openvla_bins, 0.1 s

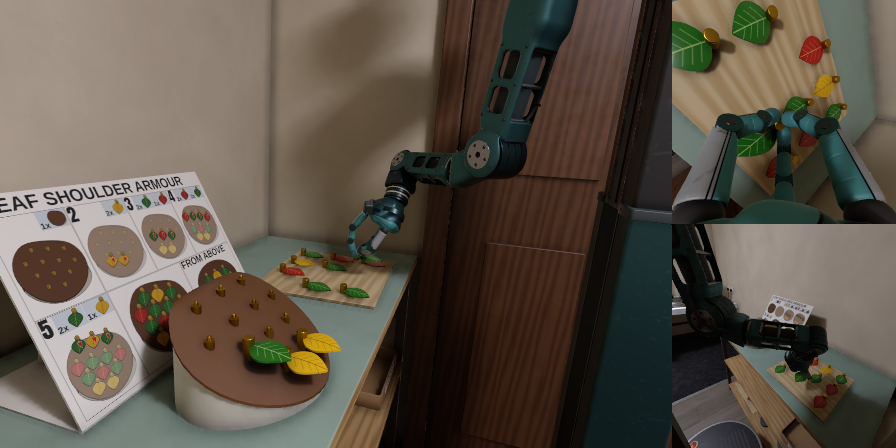R 49 63 1004, -61 74 29, -20 -50 84, 8, tips 0 -14 152, 5 3 151, -14 8 152. Base. Camera 356, 5 -97 -22

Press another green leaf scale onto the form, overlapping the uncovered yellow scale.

123 126 110 128 129 129 0 128 129 127 126 127 127 129 127 127 128 128 128
